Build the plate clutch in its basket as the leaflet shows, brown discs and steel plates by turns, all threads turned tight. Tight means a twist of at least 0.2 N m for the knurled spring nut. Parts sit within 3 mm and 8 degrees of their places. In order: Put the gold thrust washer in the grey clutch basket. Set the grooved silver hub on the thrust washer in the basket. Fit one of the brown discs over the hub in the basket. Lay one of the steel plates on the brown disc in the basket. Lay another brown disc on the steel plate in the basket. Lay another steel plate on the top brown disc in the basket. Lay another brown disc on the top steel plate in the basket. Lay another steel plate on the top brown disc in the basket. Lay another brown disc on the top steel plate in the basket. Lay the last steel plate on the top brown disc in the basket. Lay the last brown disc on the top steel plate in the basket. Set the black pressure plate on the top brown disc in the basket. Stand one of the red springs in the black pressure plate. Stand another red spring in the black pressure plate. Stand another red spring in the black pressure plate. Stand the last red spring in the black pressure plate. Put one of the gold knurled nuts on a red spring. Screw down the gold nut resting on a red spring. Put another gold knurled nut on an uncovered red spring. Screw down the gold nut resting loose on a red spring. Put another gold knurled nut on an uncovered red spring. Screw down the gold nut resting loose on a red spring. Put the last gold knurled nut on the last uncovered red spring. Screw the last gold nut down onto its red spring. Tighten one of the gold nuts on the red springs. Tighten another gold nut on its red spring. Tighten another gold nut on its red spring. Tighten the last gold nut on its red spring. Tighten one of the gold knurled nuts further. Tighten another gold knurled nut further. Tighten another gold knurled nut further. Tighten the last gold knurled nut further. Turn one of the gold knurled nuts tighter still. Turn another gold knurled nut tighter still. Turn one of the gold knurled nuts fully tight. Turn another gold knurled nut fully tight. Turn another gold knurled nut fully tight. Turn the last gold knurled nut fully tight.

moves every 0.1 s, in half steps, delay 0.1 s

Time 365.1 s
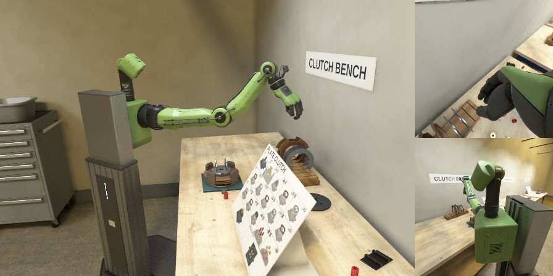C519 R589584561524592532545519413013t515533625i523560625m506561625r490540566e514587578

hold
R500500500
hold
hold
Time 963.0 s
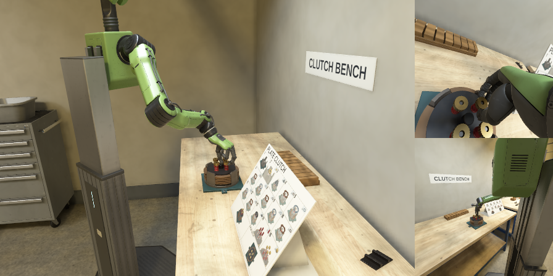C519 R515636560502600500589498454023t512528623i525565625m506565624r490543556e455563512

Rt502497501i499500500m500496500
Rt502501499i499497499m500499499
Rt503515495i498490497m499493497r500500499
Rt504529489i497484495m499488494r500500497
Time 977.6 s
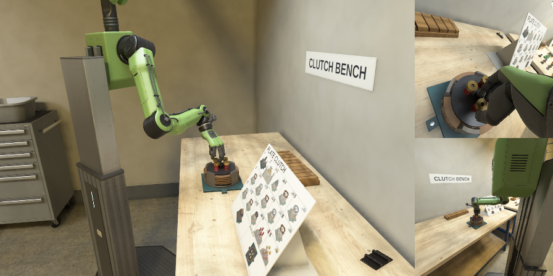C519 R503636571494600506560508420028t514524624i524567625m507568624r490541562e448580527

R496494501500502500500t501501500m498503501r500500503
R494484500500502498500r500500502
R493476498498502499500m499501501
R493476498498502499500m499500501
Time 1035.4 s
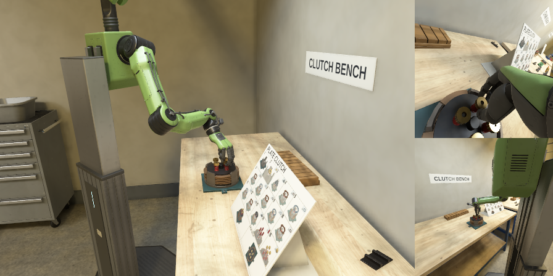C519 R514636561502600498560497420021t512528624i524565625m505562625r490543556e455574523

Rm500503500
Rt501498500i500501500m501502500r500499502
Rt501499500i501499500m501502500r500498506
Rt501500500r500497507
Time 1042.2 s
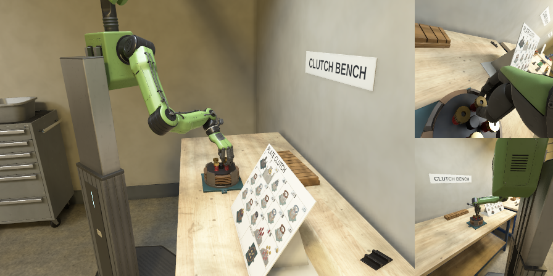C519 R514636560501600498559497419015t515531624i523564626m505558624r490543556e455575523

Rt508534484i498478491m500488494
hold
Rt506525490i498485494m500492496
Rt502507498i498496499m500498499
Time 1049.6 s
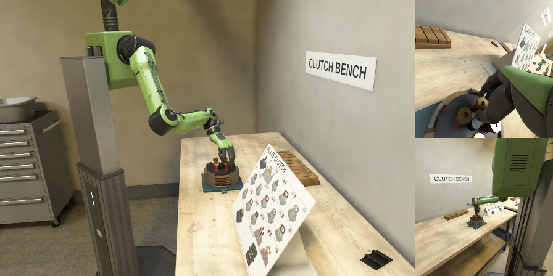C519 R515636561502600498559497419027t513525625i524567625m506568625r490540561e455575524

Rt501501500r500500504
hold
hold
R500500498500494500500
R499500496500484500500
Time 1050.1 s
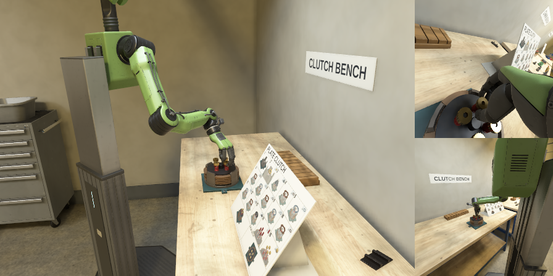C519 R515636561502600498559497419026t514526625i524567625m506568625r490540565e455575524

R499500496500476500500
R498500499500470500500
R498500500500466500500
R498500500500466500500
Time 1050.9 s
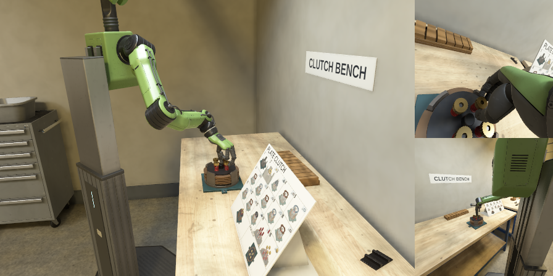C519 R515636560502600499585498448026t515526625i524567625m506568625r490540565e455565513

hold
hold
hold
Rt500506500i500495500m500495500
hold
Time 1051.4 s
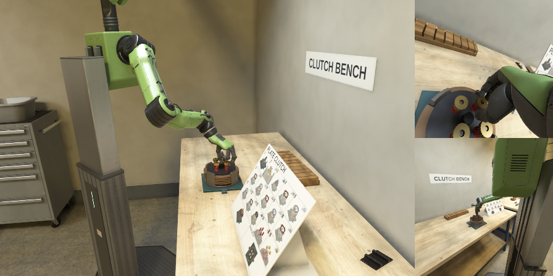C519 R515636560502600499589498454026t515526625i524567625m506568625r490540565e455563512

Rt500506500i500494500m500495500
Rt501501499i500500499m500494499
Rt501511497i499494498m500496498
R500500500t503527490i498486495m499490495r500501498
Rt504533487i498483495m499487494r500500497
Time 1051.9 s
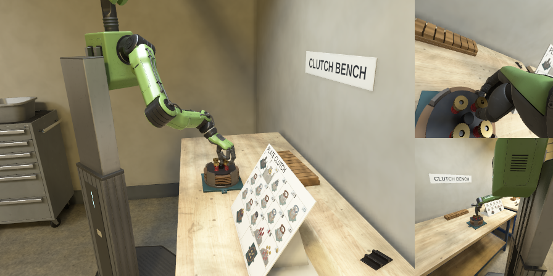C519 R515636560502600499589498454019t515529625i524565625m506562626r490540565e455563512

Rr500500497
R500498500500504500500t505534485i497482493m500487494r500500497
R502500501500512500500t506537482i496480492m500486493r500500497
R502500501500518500500t507541479i495478491m500485492r500500497
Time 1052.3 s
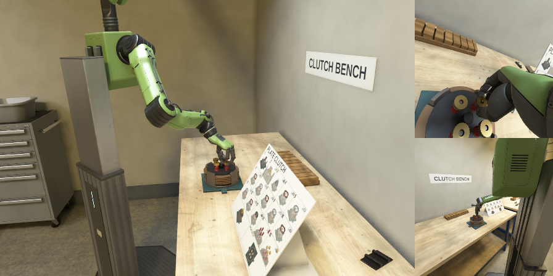C519 R514636560502600499588498453015t514531624i525564626m506560624r490540562e455564512

R500498502500522500500r500501497
R502500501500524500500t508540479r500501497
R502500501500526500500t509538480
R500498502500524500500t510537482i496480492m498485492r500501498
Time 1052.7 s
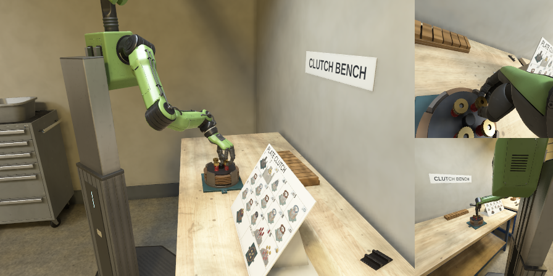C519 R514636560502600499580498440015t511532624i524563625m507561624r490541558e454568516

R500498500500520500500t512536483i496481493m498485493
R500500500500514500500
Rt514535484i497482493m500486493r500501500
Rt514534485
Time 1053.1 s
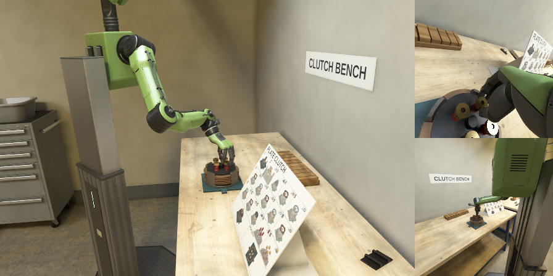C519 R515636561502600499571498430015t509532624i524563625m505561625r490542556e454571519

Rt515533485i497482493
hold
R500498502500504500500t515532486i496483494m499487494
R502498501500510500500
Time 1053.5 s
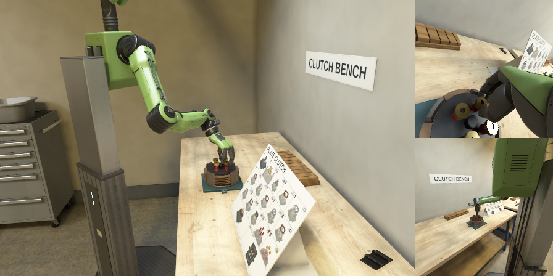C519 R514636560502600499571498430015t510532624i525562625m507561625r490543556e454571519

R502500501500514500500t515532486
R502498501500518500500t516532486
R503498503500518500500
R503498505500516500500m499490495
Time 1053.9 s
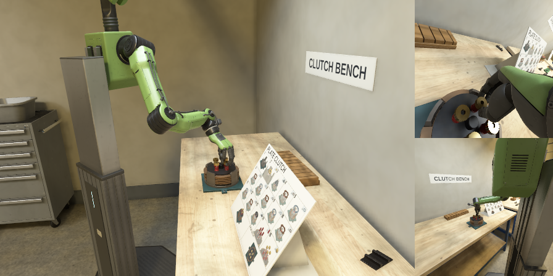C519 R514636560502600498565497424015t510532624i523563626m506559624r490543556e455573521

R505500505500510500500t515531486i498482493m499494497
hold
R505498505501502498500
Rt515532485i497481492m500496498
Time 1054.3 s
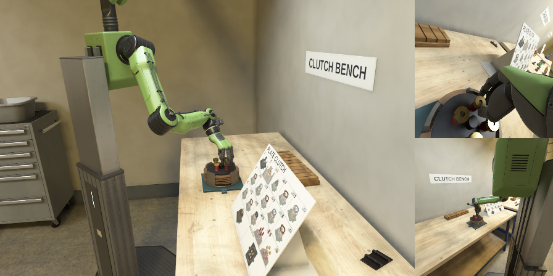C519 R514636560501600497559497419012t512532624i524563626m505556622r490543556e455575523

hold
Ri496479492m500498500
hold
Rt515533484i495479491
Rt515532485
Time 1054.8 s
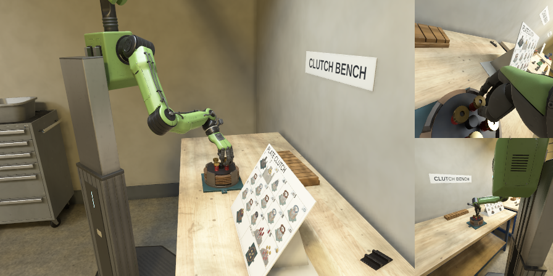C519 R514636560502600498559497419011t512533624i524564626m505555623r490543556e455574523

R502502501500500500500
hold
Rt513531486i500481493m500495496
hold
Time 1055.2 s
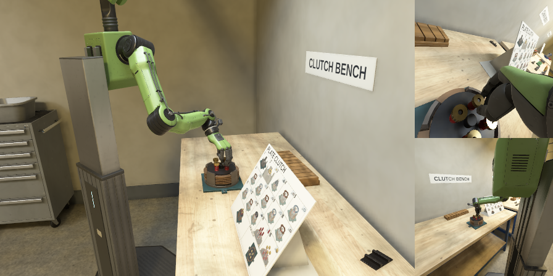C519 R513636559501600498559497419009t515534623i520563625m505553622r490543556e454574523

Rt511528487m500497498
Rt508520492i499486495m500500501
Rt502506498i499496499m500501501
Rt500499500i499501500m500502501
Rt501498500i499502500m500504500
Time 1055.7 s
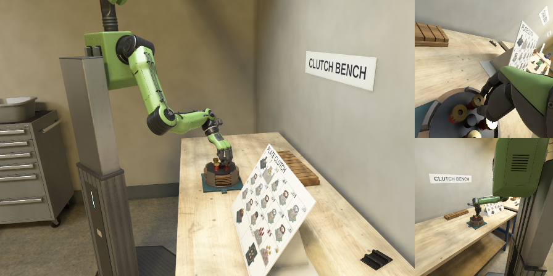C519 R513636560502600498558497419009t514533624i522564625m505550620r490543556e454574523

Rt502498500i500503500m500505500
Rt503496500i500504500m500507501
Rt504495500i501505500m500512504r500498504
Rt503495500i502502500m501515505r500499505
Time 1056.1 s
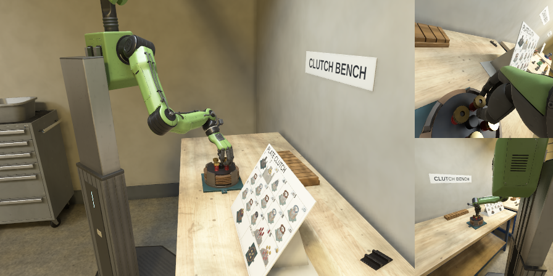C519 R514636560502600498559497419019t514528624i521569625m505556620r490543556e454574523

Rt501498501i502498500m501513505r500499505
Rt499500501m501504502r500499505
Rr500499505
hold
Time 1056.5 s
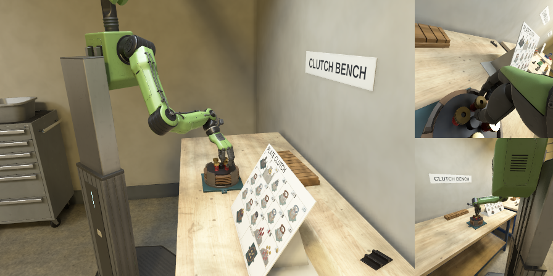C519 R514636560502600498559497419028t516526625i523568625m506569626r490541563e455574523

Rm500499500
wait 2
R503478505498500499500
R507458511497498497500
R500466518500488498500
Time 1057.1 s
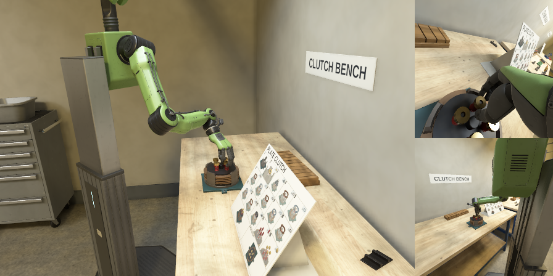C519 R514635560502600497559497419027t515526625i524568625m506568626r490541566e455574523

R488488519501478504500
R480498519503474505500
R477500522503472505500
R475502523505472505500
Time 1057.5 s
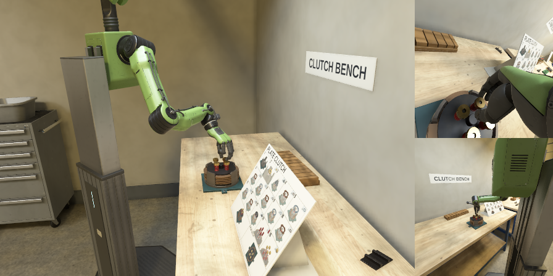C519 R513630564501600498569498427027t515526625i524567625m506568626r490541566e455573521

R475502525505472505500
R475500523503472505500
R473498523503472505500
R476498520505476503500
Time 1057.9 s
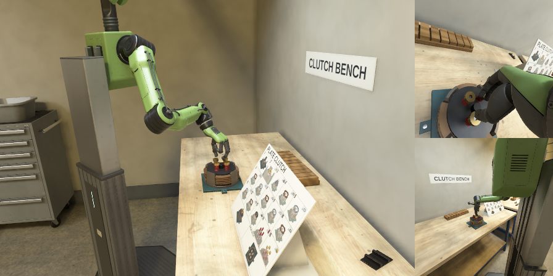C519 R508630569497600501582503443027t515526625i524567625m506568626r490541566e452571518

R481498515505482503500
R490500509
hold
R500500502500500500500
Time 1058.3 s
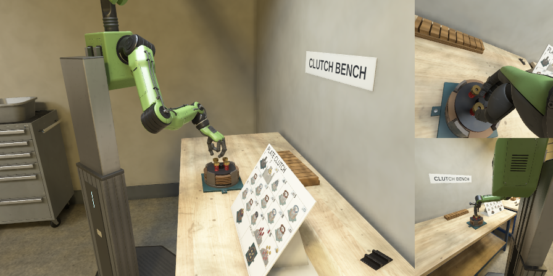C519 R504630572495600503589505454027t515526625i524567625m506568626r490541566e450570516

R500500500
R500502498
R495512495500500502500
R494522493
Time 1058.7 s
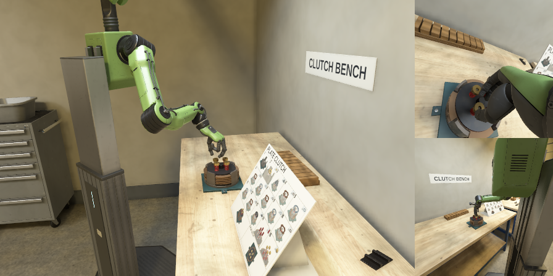C519 R504630572495600503589506454027t515526625i524567625m506568626r490541566e450570516

R494528493501500504500
R497526497503500503500
R498516500
hold
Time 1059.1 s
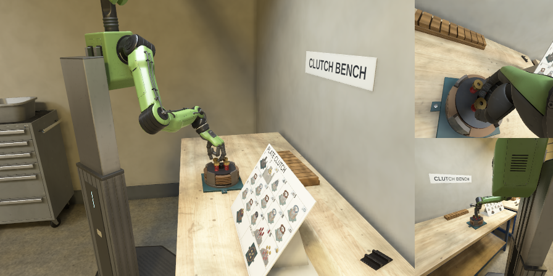C519 R503635571493600504589508455027t515526625i524567625m506568626r490541566e448571516

R500500500
Rt500506500i500495500m500495500
hold
Rt500506500i500494500m500494500
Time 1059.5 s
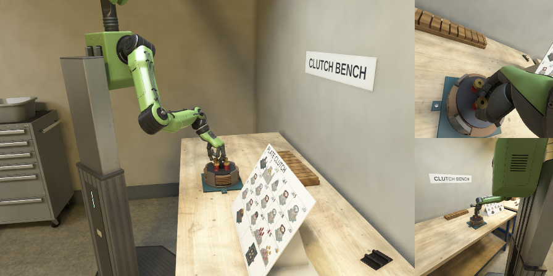C519 R503636571493600505589508455022t515528625i524566626m506565626r490541566e447571516

Rt500500499i500500499m500494499
Rt501510497i499495498m500496498
Rt502524491i498488496m499491495r500500498
Rt503530489i498485496m499488494r500500497
Rr500500497
R500500500500504500500r500500497
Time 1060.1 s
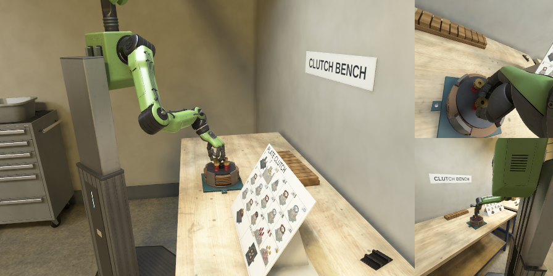C519 R503636571493600504589508455017t515530624i524563625m506562625r490541564e447571516

R500500500500512500500r500500497
R500500500499520502500t504530488i497486495m500488495r500500497
R500500500499524502500t505533486i497484494m500486494r500501497
R500500500500526502500t506537483i497482493m499485493r500501497
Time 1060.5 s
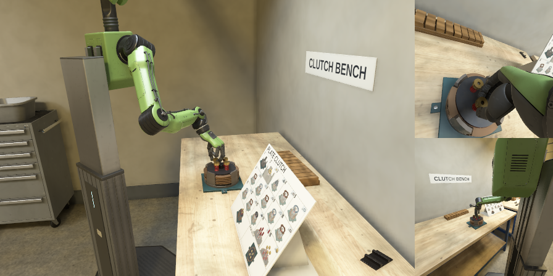C519 R503636571493600505585509448017t514530624i524563626m506562625r490541560e447573518

R500500500500524500500
R500500500500522500500t507538482i497482493m499484492r500501498
R500500500498520500500
R500500500498514500500
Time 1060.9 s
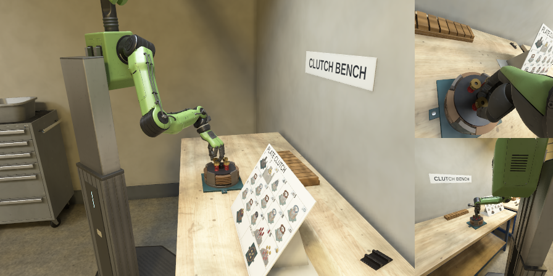C519 R503636571493600506575509434016t513531624i525562625m505561625r490542557e447576522

hold
R500500500500502500500
hold
hold
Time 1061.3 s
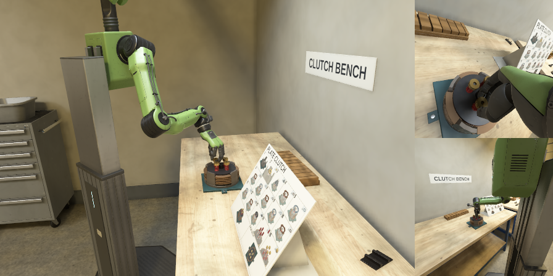C519 R503636571493600506570509430016t513531624i525562625m506561625r490543556e448577524

R500500500500506500500t509538482i496482493r500501499
R500500500500512500500
R502500501500516500500
R502500500498518500500
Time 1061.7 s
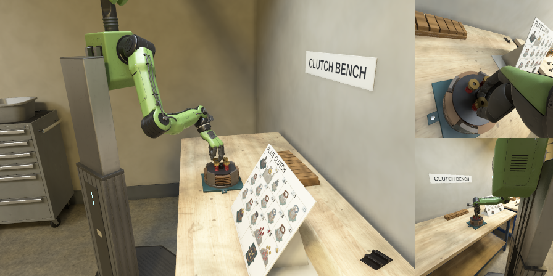C519 R503636571494600506568509427016t513531624i525562625m507562625r490543556e448578525

R500500500498516500500t511538482
R500500500500514500500
hold
R500500498500504500500t512537483i496484494
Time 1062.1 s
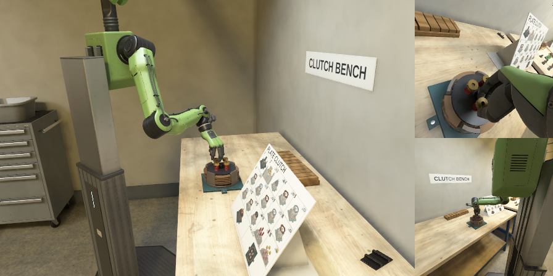C519 R503636571494600506560508420016t512530624i525561625m508562625r490544555e448580527

hold
Rt513536483m498484493
R500500498500500500500
hold
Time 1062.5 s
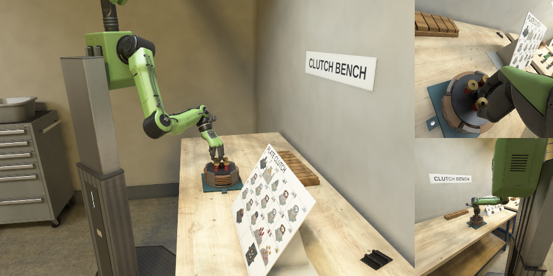C519 R503636571494600506559508420017t512530625i524561625m508562625r490544555e448580528

hold
hold
Rt510532487i497486495m497487494
Rt504514496i499494498m499495498
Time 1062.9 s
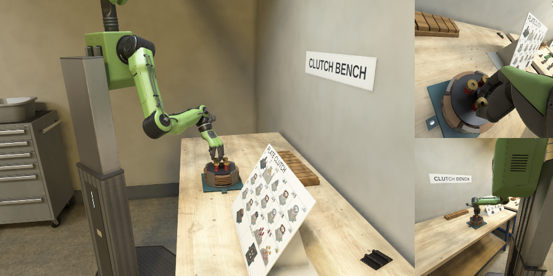C519 R503636571494600506560508420017t514530625i524562625m508561625r490544555e448580527

Rt500499500i500501500m501500500
Rt500498500i500502500m501502500
Rt500498500i500503500m500504500
R500500502t501497500i500504500m500505500
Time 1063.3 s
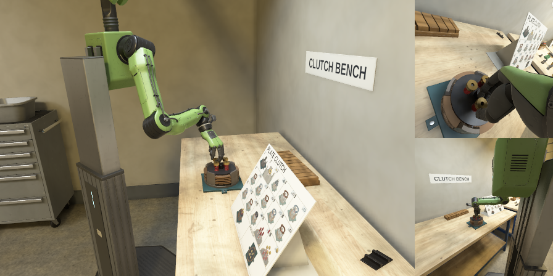C519 R503636571494600506560508420021t514527625i524563625m508561625r490544555e448580527

Rt501497499i500505500m499508500r500498504
Rt501499500i500502500m499508501r500497506
Rt501501500m499506501r500498507
Ri499500500m498504501r500499506
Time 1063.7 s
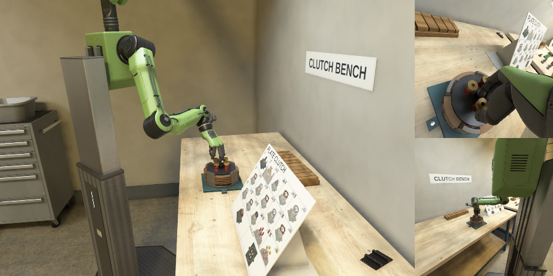C519 R503636571494600506559508420029t514524624i524568625m508568625r490541559e448580528

hold
Rt500501500m498502500r500500503
Rm498501500
Rm498500500r500500501
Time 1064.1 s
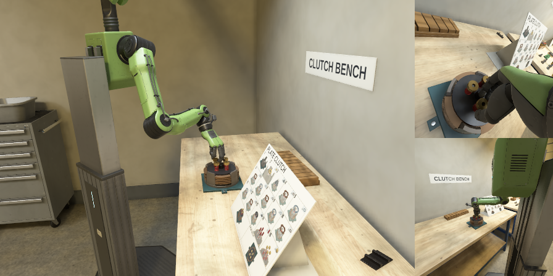C519 R503636571494600506560508420028t515526625i523568625m506570625r490540566e448580528

R495502495500496500500
R493502496500488500500m499500500
R492502494500478500500
R493502496502472500500
R495502495502468500500m500500501
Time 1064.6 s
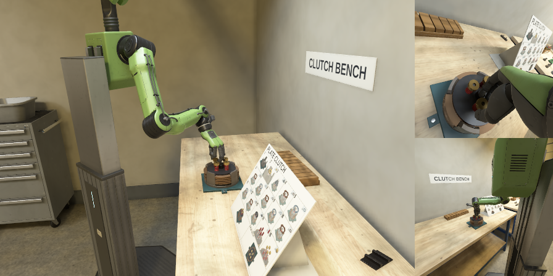C519 R503636571494600506566509426028t515526625i523568625m505569625r490540566e448578525

R498502499500466500500
R498500500500468500500
R499500502501470498500m501499500
R499498502501476498500
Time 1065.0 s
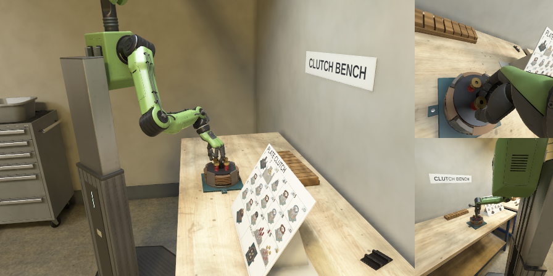C519 R502636570492600505582509443028t515526625i523568625m505569626r490540566e447574519

R500498500500482500500
R498500500
R500500500500496500500
R500500502
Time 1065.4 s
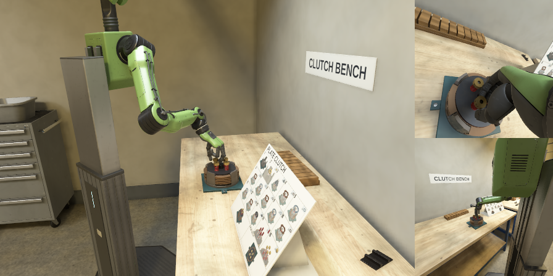C519 R502636570493600504588508454027t515526625i523568625m506568626r490540566e447571516

Rt500504500i500497500m500496500
Rt500506500i500495500m500494500
Rt500506500i500495500m500494500
Rt500503500i500500499m500494500
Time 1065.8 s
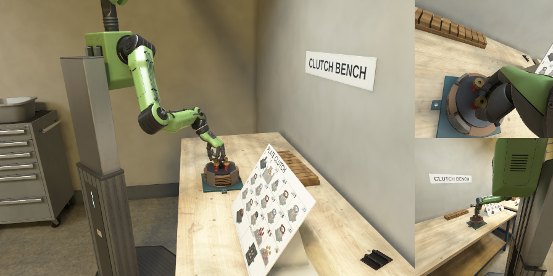C519 R502636571493600504589508455022t515529625i524566626m506565626r490540566e447571516

Rt501511497i499493498m500495498r500500499
Rt502525491i498486496m499490495r500500497
R500500500500502500500t503528489i498485496m499488494
R500500500500508500500i498484495r500500497
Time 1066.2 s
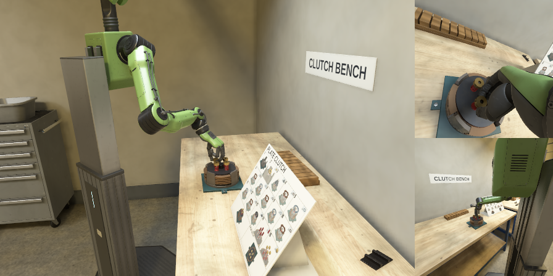C519 R502636571493600504589508455016t515532625i524565626m506560625r490541564e447571516

R500500500500514500500t504529488i498483494m500489495r500500497
R500500500500520502500t504532486i497481494m500488495
R500500500500524502500t505535483i497480493m499487493r500500497
R500500502500526502500t507537482i496479493m499486493
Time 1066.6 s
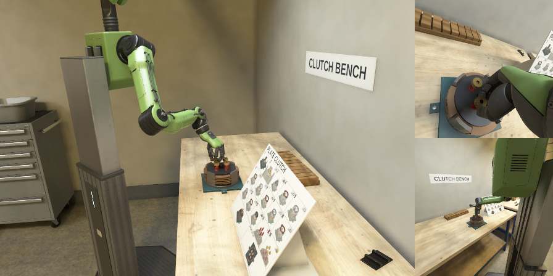C519 R502636571493600505583509445015t513532624i525564626m506559625r490541561e447573518

R500500500499524502500t507533485i496481493m499488494r500501497
R500500500500522500500t509536482i495479492m500488494
R502500500500518500500t509534484i496479492m500490495r500501498
R500500500498512500500t510533485i496481493m500491496r500501498
